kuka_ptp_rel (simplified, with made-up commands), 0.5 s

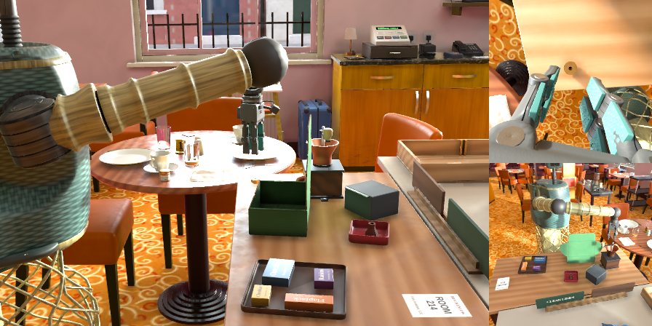R joints 105 11 74 89 -75 -77 -61, 740 155 925, 1 0 -100, -71 -70 -1, 41. Torso joints 582. Base. Camera 18 -1481 1408, 37 88 -29, 92 -39 -2

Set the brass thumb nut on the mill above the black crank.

PTP_REL {A1 -3.26, A2 -0.63, A3 -2.40, A4 -0.20, A5 -3.00, A6 3.30, A7 -0.19}
